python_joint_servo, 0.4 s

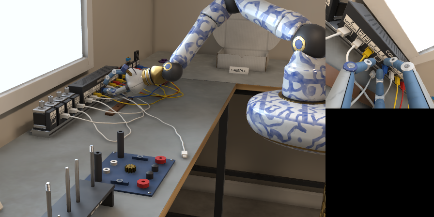R joints 41 68 42 103 -4 -48 32, 738 -72 67, 94 -3 -33, 7 -95 30, 23, tips 0 -20 147, 16 10 147, -17 10 147. Torso joints 585. Base. Camera 111 1491 527, 25 -92 -31, -96 -27 2
arm.servo_j([0.711, 1.184, 0.730, 1.806, -0.071, -0.833, 0.555])
arm.gripper.move(0.023)
arm.move_thumb(0.000, -0.020, 0.147)
arm.move_index(0.016, 0.010, 0.147)
arm.move_middle(-0.017, 0.010, 0.147)
torso.move(0.585)
base.move(0.000, 0.000, 0.000)

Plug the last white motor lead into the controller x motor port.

arm.servo_j([0.636, 1.073, 0.673, 1.819, 0.176, -0.738, 0.462])
arm.gripper.move(0.007)
arm.move_thumb(0.000, -0.012, 0.144)
arm.move_index(0.007, 0.003, 0.142)
arm.move_middle(-0.007, 0.004, 0.142)
